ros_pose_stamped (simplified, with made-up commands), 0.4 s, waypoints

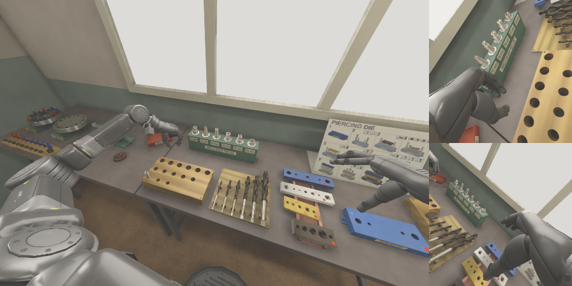R 386 -207 314, 24 29 -93, 81 46 36, 96, tips 15 -12 123, 21 106 124, 4 106 125, -13 107 122, -28 104 102. L 489 410 158, 1 0 -100, -79 61 -1, 22, tips 15 -29 124, 24 -66 125, 6 -66 126, -10 -40 66, -22 -39 59. Base. Head 21 41. Camera 70 31 626, 70 28 -66, 36 -93 0
right_pose: {position: {x: 0.3856, y: -0.2071, z: 0.3142}, orientation: {x: 0.482, y: 0.855, z: 0.190, w: 0.034}}
right_gripper: {position: 0.0960}
right_thumb: {thumb_x: 0.0149, thumb_y: -0.0120, thumb_z: 0.1231}
right_index: {index_x: 0.0211, index_y: 0.1056, index_z: 0.1242}
right_middle: {middle_x: 0.0040, middle_y: 0.1063, middle_z: 0.1253}
right_ring: {ring_x: -0.0125, ring_y: 0.1067, ring_z: 0.1216}
right_little: {little_x: -0.0281, little_y: 0.1044, little_z: 0.1022}
left_pose: {position: {x: 0.4892, y: 0.4103, z: 0.1579}, orientation: {x: -0.442, y: 0.897, z: -0.004, w: 0.006}}
left_gripper: {position: 0.0223}
left_thumb: {thumb_x: 0.0150, thumb_y: -0.0285, thumb_z: 0.1240}
left_index: {index_x: 0.0237, index_y: -0.0661, index_z: 0.1255}
left_middle: {middle_x: 0.0059, middle_y: -0.0657, middle_z: 0.1255}
left_ring: {ring_x: -0.0101, ring_y: -0.0398, ring_z: 0.0659}
left_little: {little_x: -0.0216, little_y: -0.0388, little_z: 0.0594}
base: {forward: 0.0000, left: 0.0000, turn_left: 0.000}
head: {pan: 0.373, tilt: 0.711}

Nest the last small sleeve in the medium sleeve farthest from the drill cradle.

right_pose: {position: {x: 0.3856, y: -0.2072, z: 0.3142}, orientation: {x: 0.482, y: 0.855, z: 0.190, w: 0.034}}
left_pose: {position: {x: 0.4204, y: 0.4438, z: 0.1355}, orientation: {x: -0.230, y: 0.973, z: -0.002, w: 0.001}}
left_thumb: {thumb_x: 0.0151, thumb_y: -0.0283, thumb_z: 0.1240}
left_index: {index_x: 0.0237, index_y: -0.0661, index_z: 0.1248}
left_middle: {middle_x: 0.0059, middle_y: -0.0656, middle_z: 0.1256}
left_ring: {ring_x: -0.0102, ring_y: -0.0398, ring_z: 0.0658}
left_little: {little_x: -0.0214, little_y: -0.0388, little_z: 0.0595}
base: {forward: 0.0000, left: 0.0001, turn_left: 0.000}
head: {pan: 0.375, tilt: 0.711}
